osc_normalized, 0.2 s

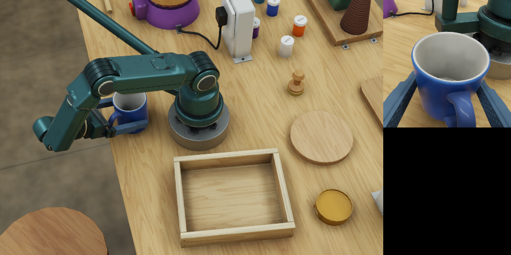R 68 -145 45, -81 36 -46, 40 91 1, 78. Camera 692 371 1114, -50 -28 -82, -48 87 -1

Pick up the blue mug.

[0.000, 0.001, 0.158, 0.000, 0.000, 0.000, -0.69]
